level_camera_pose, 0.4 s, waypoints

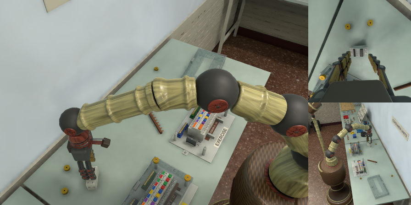R -236 865 456, 0 100 0, -4 0 100, 62. Base. Camera 975, 0 74 67, 100 0 0
R441716364500600500496500600062 B500500500

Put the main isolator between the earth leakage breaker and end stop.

R441722363499600500495500600062
